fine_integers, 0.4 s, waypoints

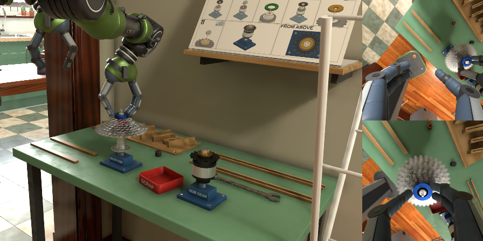R 522 144 160, 1 0 -100, 98 -20 0, 36, tips 0 -29 145, 12 23 146, -12 26 147. L 373 254 285, 0 0 -100, 83 -56 0, 50, tips 0 34 145, 12 -33 147, -12 -33 146. Base. Camera 50 -757 435, 58 76 -28, 80 -60 5
52229,14378,16046,24300,19890,85,3621,0,-2913,14506,1152,2274,14637,-1151,2560,14650,37309,25428,28484,-27675,-14794,-42,5020,0,3413,14538,1151,-3328,14675,-1151,-3306,14647,0,0,0

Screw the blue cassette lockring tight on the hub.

52164,14381,16017,30933,5540,16,1652,0,-1751,14189,1152,1586,14426,-1151,1624,14436,37281,25391,28505,-27666,-14787,-58,5105,0,3437,14540,1152,-3412,14670,-1151,-3385,14642,10,10,2
